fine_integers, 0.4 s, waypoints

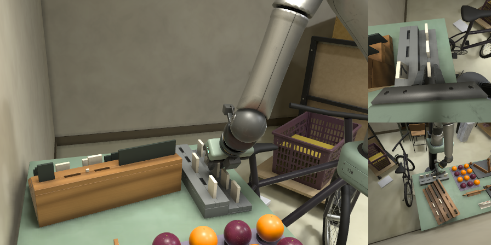R 453 -163 47, 0 -63 -77, -100 0 0, 20. Camera 811 606 501, -30 -88 -37, -95 30 4
45349,-16337,4731,18248,-18227,6546,1981

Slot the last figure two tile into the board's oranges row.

45355,-16332,4784,18284,-18221,6531,0
